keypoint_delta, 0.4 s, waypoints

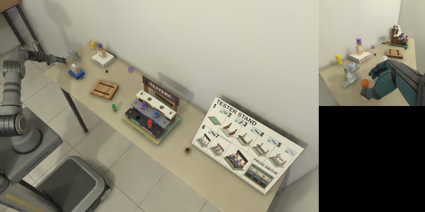R -628 1100 1114, 29 71 64, 91 0 -41, 36, tips 13 15 105, 18 63 105, 4 64 105. Base. Camera 1171, 0 83 56, 100 0 0

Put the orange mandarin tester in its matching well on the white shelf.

R504514509504500498496500502t500500500i500500500m500500500 B500500500
